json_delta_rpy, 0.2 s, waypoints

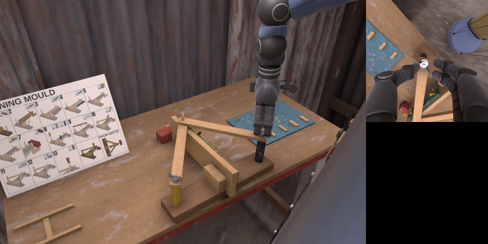R 557 -394 999, -7 2 -100, -62 78 5, 30, tips 0 -29 177, 15 24 178, -15 24 178. Base. Camera 58 247 1593, 67 -45 -59, -58 -82 -3

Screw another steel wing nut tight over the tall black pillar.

{"arm": {"position": {"x": 9.2, "y": -1.5, "z": 3.1}, "rotation": {"roll": -0.8, "pitch": -3.1, "yaw": -0.1}, "grip": 0.17, "thumb": {"thumb_x": 0.0, "thumb_y": 1.2, "thumb_z": -0.5}, "index": {"index_x": 0.0, "index_y": -3.8, "index_z": 0.0}, "middle": {"middle_x": 0.0, "middle_y": -3.9, "middle_z": 0.0}}, "base": {"forward": -0.1, "left": 0.0, "turn_left": 0.0}}
